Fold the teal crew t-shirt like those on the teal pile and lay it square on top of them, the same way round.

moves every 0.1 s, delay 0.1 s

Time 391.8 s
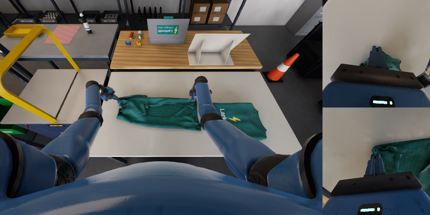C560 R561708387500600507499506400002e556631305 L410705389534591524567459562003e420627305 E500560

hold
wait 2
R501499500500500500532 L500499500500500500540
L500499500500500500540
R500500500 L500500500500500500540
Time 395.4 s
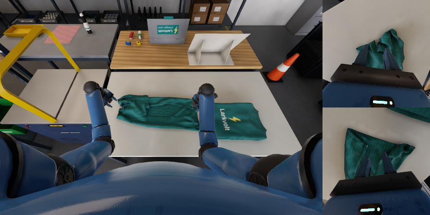C560 R559690356501600509542508410034e554649273 L413687366512597520554477581045e432646280 E500560

R497501478500490499500 L507500482499495503500
R497500478500490499500 L507501483499496502500
R498501478500491500500 L506502484499496502500
R498501479500492500500 L506502484498496502500
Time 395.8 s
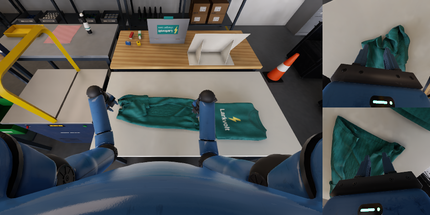C560 R557690346501600510556508417034e553652263 L416687358507598520549480585045e436649273 E500560

R498501481500492499500 L507502485498496502500
R497502482500492499500 L507503486499496502500
R497502482500492499500 L506504486499496502500
R498501484500493499500 L505503488499497501500
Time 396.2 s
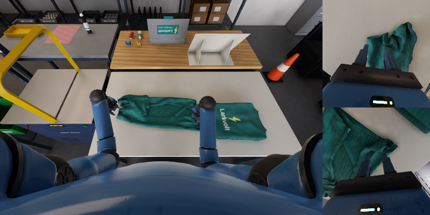C560 R556691337500599510566507425034e552653254 L419689351502598518544483588045e439651266 E500560

R499501491 L503502493
R499501497500499500500
R500500500 L500500500
hold
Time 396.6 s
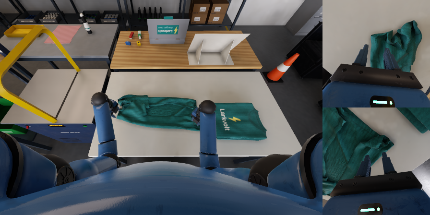C560 R556691333501599511571507430034e552653250 L420690348501598517541484590045e440652263 E500560

hold
hold
R499503499500500500477 L501504500500499500495
R498506498499499500500 L502509500499498499500
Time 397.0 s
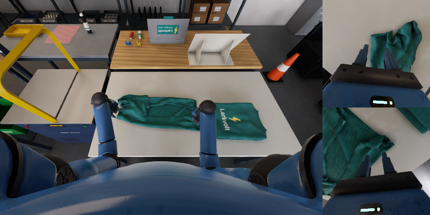C560 R556691333501599510571507430034e552653249 L420690348501599517542484590045e440652263 E500560

R498508497498499500500 L502512501499498499500
R498510498498499500500 L502512502499498499500
R497511498498498500500 L503513501499497498500
R497511497498498500500 L502513501499497498500
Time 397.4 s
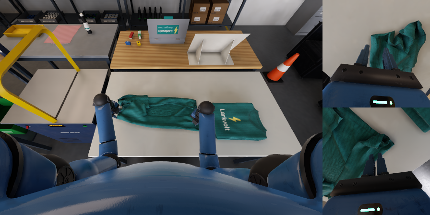C560 R555695332501600508572505431011e552653249 L421694348502599515539485591040e440652263 E500560

R497512496498498500500 L502514500498498498500
R497512496498498501500 L502514500499498498500
R498512497498498501500 L502514501500498499500
R498511497498498500500 L501514500
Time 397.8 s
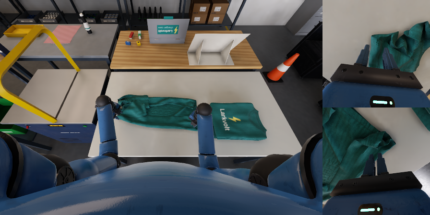C560 R554700330500600505574503433011e552653248 L422701349504599514534486593040e440651264 E500560

R497510497498498500500 L501513500500499500500
R497510498498499500500 L500512500
R498508498498499500500 L500511500500499500500
R499506498 L500510500
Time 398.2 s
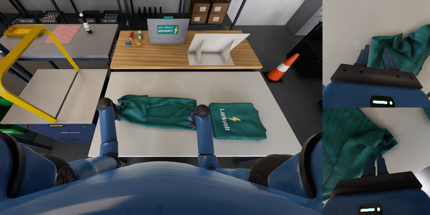C560 R552705329500600502576501435011e552653249 L423707349504599514533486593040e440652264 E500560

R499504499 L501506500
hold
hold
hold
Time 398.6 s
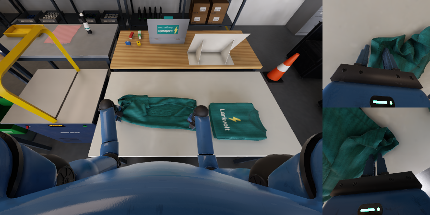C560 R552707329500600501576501435011e552653249 L423710349504599514532486594040e440652263 E500560

hold
L500501500
L500502500
hold
L500500500
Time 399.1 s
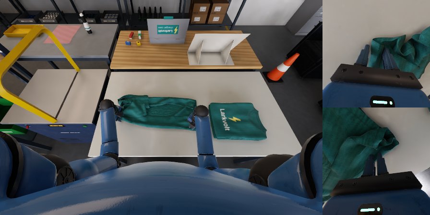C560 R552707329500600501576501435011e552653249 L423710349504599514532486594040e440652263 E500560

L500501500
hold
L500501500
hold
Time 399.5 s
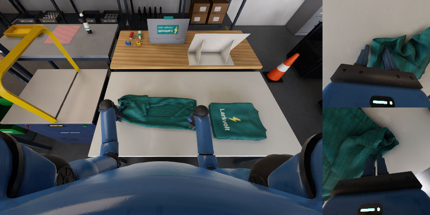C560 R552707329500600501576501435011e552653249 L423711349504599514532486594040e440652263 E500560

L500501500
L500501500
L500501500
L500501500
L500502500
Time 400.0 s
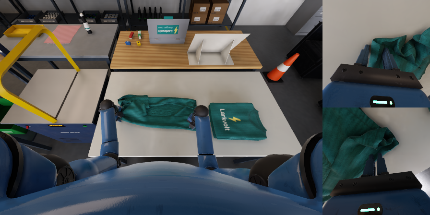C560 R552707329500600501576501435011e552653249 L423711349504599514532486594040e440652264 E500560

hold
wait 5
L500502501500500500497
L500502501499500500500
hold
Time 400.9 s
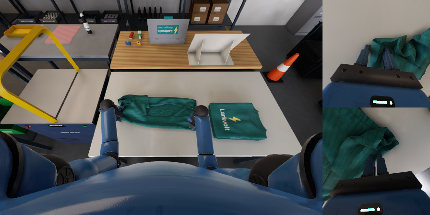C560 R552707329500600501576501435011e552653249 L423711349504599513532487594039e440651264 E500560

L500502500501500500497
hold
L500502500501500499497
hold
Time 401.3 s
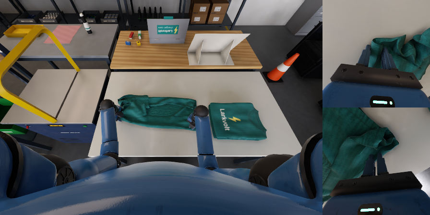C560 R552707329500600501576501435011e552653249 L423711349504599513532486594032e440651264 E500560

L500502501502500500497
hold
L500502501502501499497
hold
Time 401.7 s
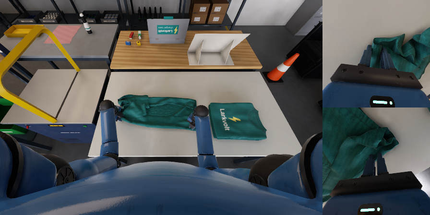C560 R552707329500600501576501435011e552653249 L423711350505599515532484593026e440652264 E500560

L500502500502500499497
hold
L500503500502500499497
L500503500503500499500
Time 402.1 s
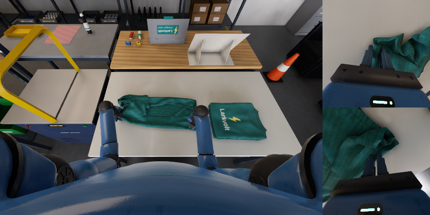C560 R552707329499600501576501435011e552653249 L423711349506598517532482593021e440652262 E500560

L500503501503500499497
L500503501503500499500
L500503501503500499497
L500503501503500499500
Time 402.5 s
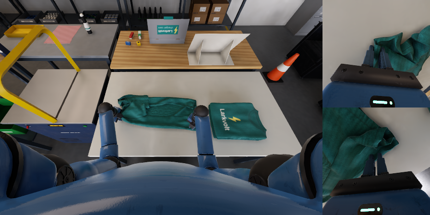C560 R552707329499600501576501435011e552653249 L422711349507597521532478592016e440652261 E500560

L500503502504500499497
L500503502504500499500
L500503502505500498497
hold
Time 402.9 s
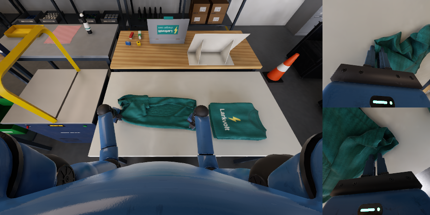C560 R552707329499600501576501435011e552653249 L422711349509596526532472591011e441653258 E500560

L500503501502500500497
L500503501501500500500
L500502501500500500497
L500502501500500500500
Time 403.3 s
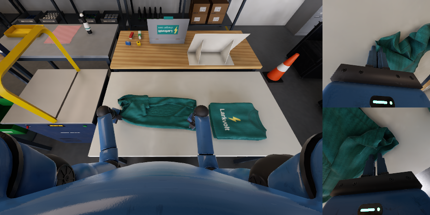C560 R552707329500600501576501435011e552653249 L423711349510595529531470590005e441653256 E500560

hold
L500502500
hold
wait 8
R500503501499499500500 L499498499500499500500
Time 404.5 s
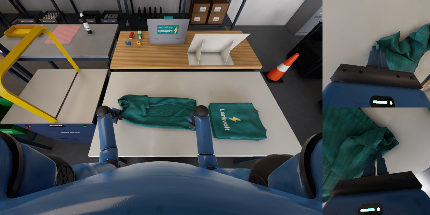C560 R552707329500600501576501435011e552653249 L423711349510595529531469590004e441653256 E500560

R500506501 L498493497500498500500
R500508500499500499500 L498490496500497500500
R501507500 L498489495500497500500
R504504504 L497489494500497500500
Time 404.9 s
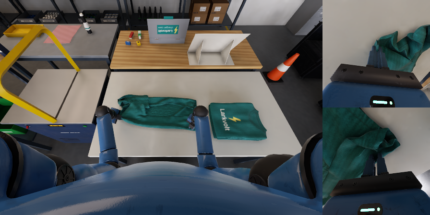C560 R552710329500600499577499436011e552653249 L422708348509595530528469591004e442653254 E500560

R507501507 L497490494500497500500
R507500510 L496492493499496500500
R508500511 L496494492499496500500
R509500510 L496495491499496500500
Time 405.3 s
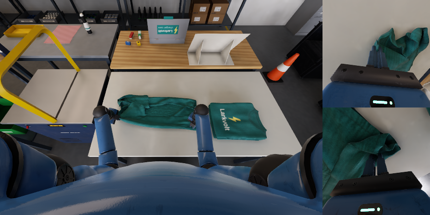C560 R555710333500600499577499436011e552653253 L420704345507595529523470592004e442653253 E500560

R509499510 L495496489499495500500
R509499510 L494496488499495500500
R509499511 L494496486499495500500
R509499512 L494497486499495500500
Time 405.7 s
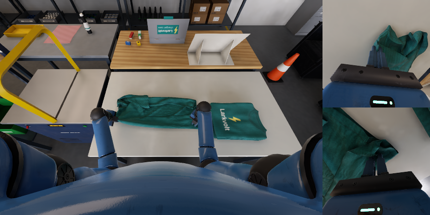C560 R559710337500600499577499436011e553653257 L418702340505596529517471594004e443653249 E500560

R510499512 L494498487499495500500
R510499512 L495499487498495501500
R509499511 L496500488498495501500
R509498511 L496502489499496500500
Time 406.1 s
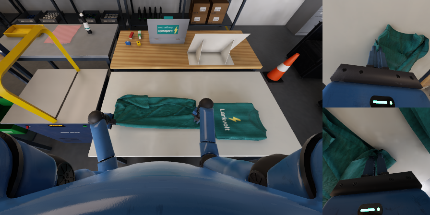C560 R563710342500600499577499436011e554652263 L416702334502596527510473596004e445653245 E500560

R510498511 L496504488499496500500
R510497512 L496505489498496500500
R509497512 L497505490498496500500
R509496512 L497506491499496500500
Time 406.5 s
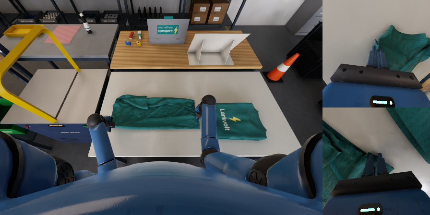C560 R567709348500600499577499436011e555650268 L414703329501597525504475597004e446653242 E500560

R509495510 L497505492499497500500
R508494509 L499503495
R507494508 L500501498
R506492507
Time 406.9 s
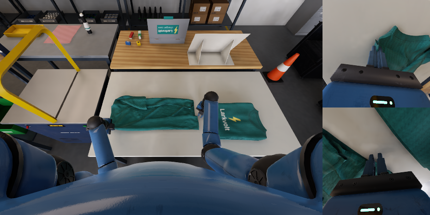C560 R571707352500600499577499436011e557649273 L413705326500597524501476597004e447653240 E500560

R505490506
R504488505
R503488504
R502493502
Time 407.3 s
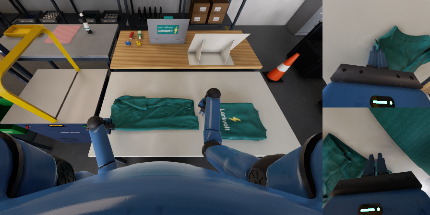C560 R573702355500600499576499436011e558648276 L413705326500597524501476597004e447653240 E500560

hold
hold
L500502500500499500500
L500505500
L500507500
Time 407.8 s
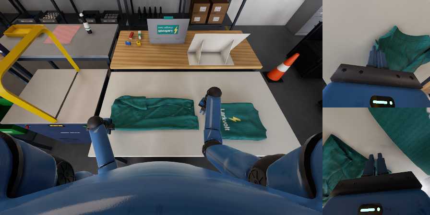C560 R574701355500600499577499436011e558648277 L413706326500597524500476597004e447653240 E500560

L499506499501500500500
L499503500
hold
hold
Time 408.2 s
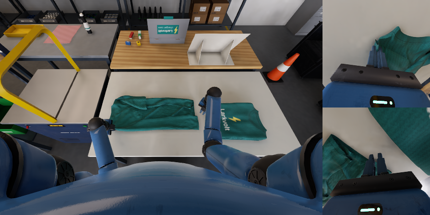C560 R574701355500600499577499436011e558648277 L413708326500597525500475597004e447653240 E500560

hold
hold
R500497500501500500538 L500500499499500500524
R499495501
R499494501502500500500
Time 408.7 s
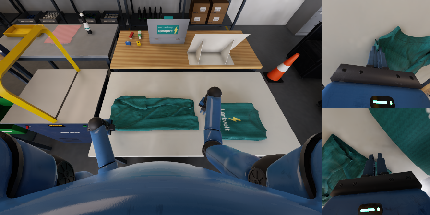C560 R574700355500600500577500436011e558648277 L413708326500597524500476597006e447653240 E500560

R499493501 L501500500
R499493501502500500500
R499492501502500500500
R499492501502500500500
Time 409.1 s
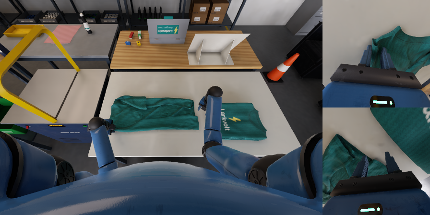C560 R573697356500600503577502436049e558648276 L414708326500597524500476597028e447653240 E500560

R499492501502500500500 L500498499
R499491501503500500500 L500491497
R499490501503500500500 L500484496
R499490501502500500500 L500479494
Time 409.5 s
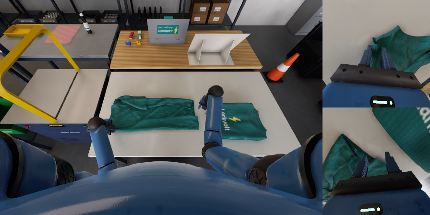C560 R573694356501600507577504436049e558648275 L414706326500597524500476597028e447653239 E500560

R499490501502500500500 L500477494
R499489502503500500500 L500478496
R499489502503500500500 L501478499501500500500
R499489502503500500500 L503478505
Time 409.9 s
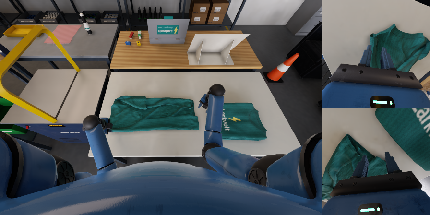C560 R572689357501599511577507436049e557649274 L414696324500597524500476597028e448653238 E500560

R499489501503500500500 L506478509501500500500
R499489501503500500500 L509478514502500500500
R499489502503500500500 L511479519502500500500
R499489502503500500500 L514480522502500500500
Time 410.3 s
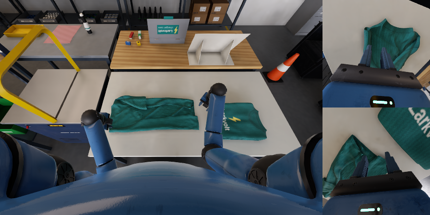C560 R572684358501599516577510436049e557649273 L417686329500596527500473596028e446653241 E500560

R499489502503500500500 L515480524502500500500
R499488502503500500500 L516482525502500500500
R498488502503500501500 L517484526
R498488502503500501500 L516486525501500500500
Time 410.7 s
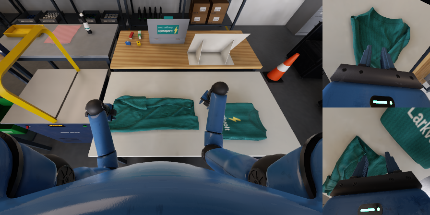C560 R571679358501598520577513437049e557649273 L424678339499596529500471596028e443653250 E500560

R499489501503500500500 L515488523
R499489501503500500500 L515490522500500499500
R499489502503500500500 L515490522499500499500
R499488502503500500500 L515491522498500500500
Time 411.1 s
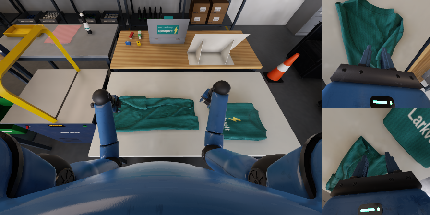C560 R571674359500597525576516438049e557649273 L431673350500596529500471596028e442652260 E500560

R499489502503500500500 L516492523498500500500
R499489502503500500500 L516492523
R499490501503500500500 L516492523499500500500
R499490501503500500500 L516493523498500500500
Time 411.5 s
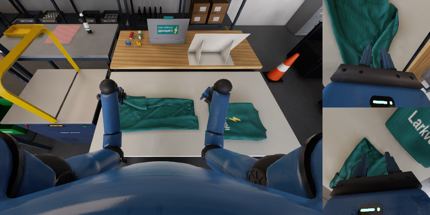C560 R570669360500596529576519438049e557649273 L438669360500596527500473596028e442650272 E500560

R499490501503500500500 L516493523
R499491501502500500500 L516494522499500500500
R499491501502500500500 L515495522498500500500
R499491501502500500500 L515496522
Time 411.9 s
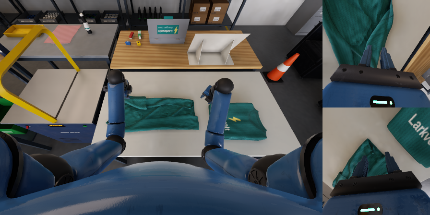C560 R570665360500594533576521439049e557649273 L445667370499597524500476597028e444646283 E500560

R499492501502500500500 L515497521499500500500
R499493501502500500500 L515497520499500500500
R499493501502500500500 L514497520
R500493501 L514498519499500500500
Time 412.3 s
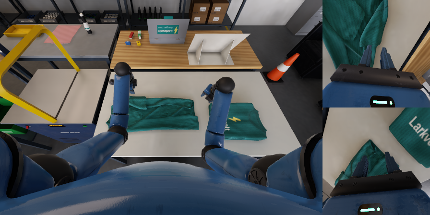C560 R569662361500593536576523440049e557649273 L451665380499598522500478598028e447640293 E500560

R500494501501500500500 L512499517
L507500510
L503500503
hold
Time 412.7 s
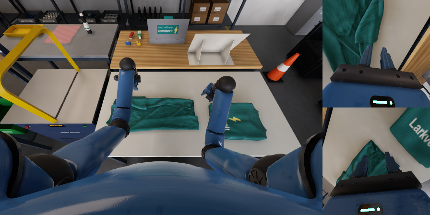C560 R569660361500593537577524440049e557649273 L456665385499598521500479598028e449636299 E500560

hold
hold
hold
R500502500 L500501500
R500507500e500508499 L500507500e499507501
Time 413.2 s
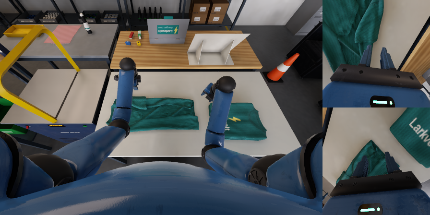C560 R569660361500593537577524440049e557649274 L456665386499598521500479598028e449636299 E500560

R500514499e500516500 L500514499e499515501
R500520499e500521499 L500520499e499520500
R500525500e500521497 L500525500e499521499
R500524500e500521497 L500525500e499521499
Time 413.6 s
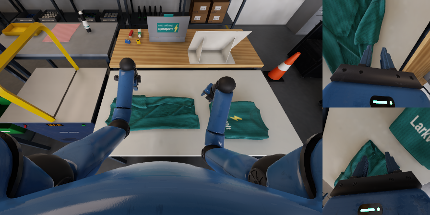C560 R569660361500593537577524440049e557649273 L456666385499598521500479598028e449636299 E500560

R500520500e500520499 L500521500e499520500
R500518500e500520500 L500518500e500519501
R500519500e500520500 L500518500e500519501
R500519500e500520500 L500519500e500520501
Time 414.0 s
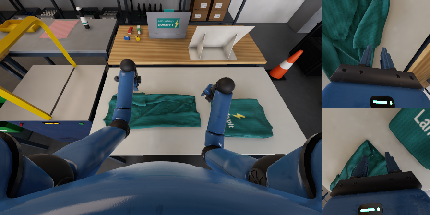C560 R569662361500593537577524440049e557649272 L456667385499598521500479598028e449637298 E500560

R500519500e500520500 L500519500e499520501
R500519500e500520500 L500519500e499520501
R500515500e500520501 L500515500e500519501
R500509500e501515503 L500509499e500515502
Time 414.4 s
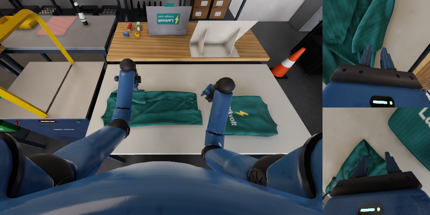C560 R569662361500593537577524440049e557649273 L456667386499598521500479598028e449637298 E500560

hold
hold
hold
hold
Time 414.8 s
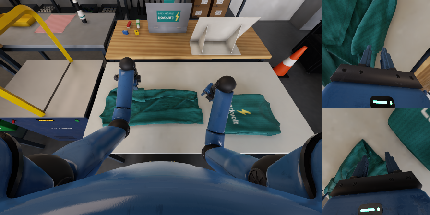C560 R569660361500593537577524440049e557649274 L456665385499598521500479598028e449636299 E500560

hold
L502502505498500499500
L504503510496501499500
L504504512495501500500
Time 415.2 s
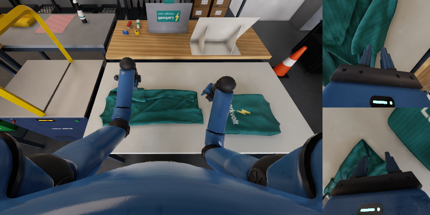C560 R569660361500593537577524440049e557649274 L456665386500598520500480598028e449635300 E500560

L505506511494500500500
L505506511494500500500
L505507510494500500500
L504508509494500500500
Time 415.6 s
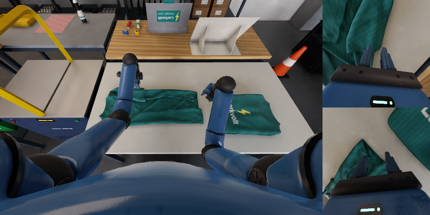C560 R569660361500593537577524440049e557649273 L458668391500599511501489599028e450629308 E500560

L503509508494500500500
L502510507494500500500
L502510505495500500500
L502511504496500500500
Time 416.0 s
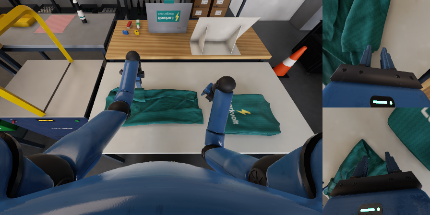C560 R569660361500593537577524440049e557649274 L460672395500600501501499600028e451621315 E500560

L501512503496500500500
L501512502497500500500
L501513502497500500500
L500513501497500500500
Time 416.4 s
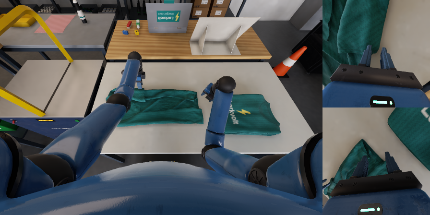C560 R569660361500593537577524440049e557649274 L460678397500600495500505600028e452614320 E500560

L500511501498500500500
L500506500
L500501500
hold
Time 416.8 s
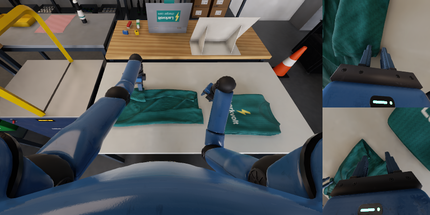C560 R569660361500593537577524440049e557649273 L460682397500600491500509600028e452608324 E500560

hold
hold
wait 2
L500501499
L500502499
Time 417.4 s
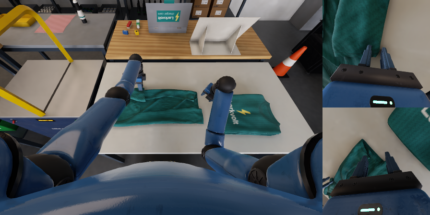C560 R569660361500593537577524440049e557649274 L460682397500600491500509600028e452608324 E500560

L500502500
L500502500
L500502500
L500502499
